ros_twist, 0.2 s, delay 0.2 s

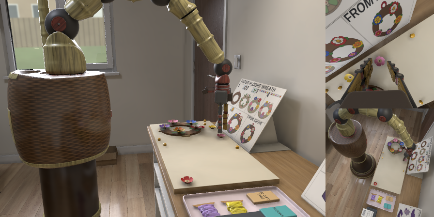R 689 -173 72, 0 1 -100, -70 -71 -1, 48. Base. Camera -34 -1180 445, 38 90 -22, 92 -39 -2

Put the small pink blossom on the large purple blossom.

twist: {linear: {x: 0.000, y: 0.004, z: 0.000}, angular: {x: 0.00, y: 0.00, z: 0.00}}
gripper: {position: 0.048}
cmd_vel: {linear: {x: 0.000, y: 0.000}, angular: {z: 0.00}}
